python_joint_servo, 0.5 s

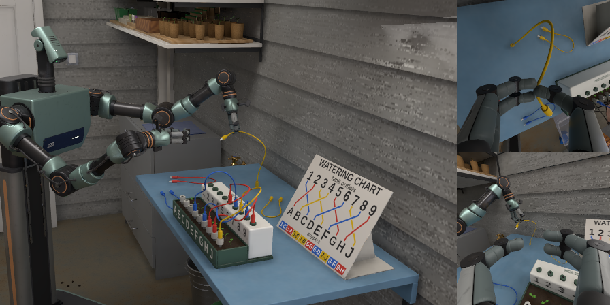R joints 52 -4 76 76 -76 39, 676 16 345, 28 96 0, 96 -28 0, 28, tips 0 -23 129, 12 22 130, -12 22 130. L joints 77 21 51 18 -114 111, 692 408 257, 29 -11 -95, 49 -84 25, 0, tips 0 8 130, 12 -4 131, -12 -5 131. Torso joints 659. Base. Camera 1704 -1625 842, -44 85 -28, 89 46 2
right.servo_j([0.908, -0.066, 1.331, 1.333, -1.334, 0.684])
right.gripper.move(0.028)
right.move_thumb(0.000, -0.023, 0.129)
right.move_index(0.012, 0.022, 0.130)
right.move_middle(-0.012, 0.022, 0.130)
left.servo_j([1.338, 0.371, 0.899, 0.321, -1.987, 1.938])
left.gripper.move(0.000)
left.move_thumb(0.000, 0.008, 0.130)
left.move_index(0.012, -0.004, 0.131)
left.move_middle(-0.012, -0.005, 0.131)
torso.move(0.659)
base.move(0.000, 0.000, 0.000)

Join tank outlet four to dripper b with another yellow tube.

right.move_middle(-0.012, 0.023, 0.130)
left.servo_j([1.491, 0.291, 0.892, 0.296, -1.983, 1.858])
left.move_thumb(0.000, 0.002, 0.126)
left.move_index(0.012, 0.000, 0.128)
left.move_middle(-0.012, 0.000, 0.129)
